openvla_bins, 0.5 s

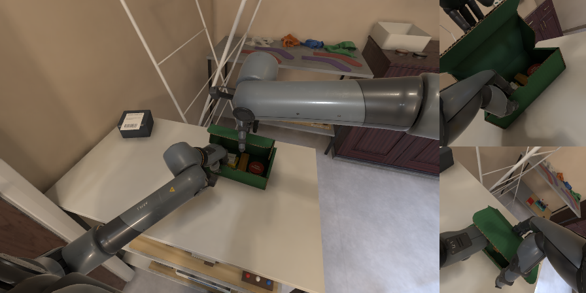R 70 -28 580, -3 86 50, 16 -49 85, 96, tips 17 -13 122, 29 106 123, 6 107 125, -18 107 121. L 1 75 680, 13 58 81, -56 71 -42, 0, tips 17 -43 122, 24 -58 126, 6 -55 125, -13 -51 122. Base. Head 17 45. Camera 1384, 0 -71 -70

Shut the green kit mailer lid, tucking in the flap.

128 129 128 128 128 128 255 128 128 128 128 128 128 128 128 128 128 128 128 127 120 120 129 127 127 13 128 135 130 128 120 130 128 124 129 128 124 129 128 128 128 128 128
